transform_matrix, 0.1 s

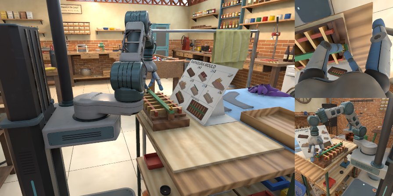R 384 339 902, 0 0 -100, 84 54 0, 10, tips 0 -16 156, 106 0 152, 0 13 154, -106 0 151. Base. Camera 122 -736 1187, 22 92 -31, 97 -23 -1
matrix: -0.544 0.839 -0.001 0.384 0.839 0.544 -0.004 0.339 -0.003 -0.002 -1.000 0.902; gripper: 0.010; thumb: 0.000 -0.016 0.156; index: 0.106 0.000 0.152; middle: 0.000 0.013 0.154; ring: -0.106 0.000 0.151
base: 0.000 0.000 0.000

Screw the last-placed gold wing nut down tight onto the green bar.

matrix: -0.147 0.989 -0.002 0.386 0.989 0.147 -0.003 0.338 -0.003 -0.002 -1.000 0.901; gripper: 0.015; thumb: 0.000 -0.016 0.157; index: 0.113 0.000 0.147; middle: 0.000 0.017 0.156; ring: -0.113 0.000 0.147
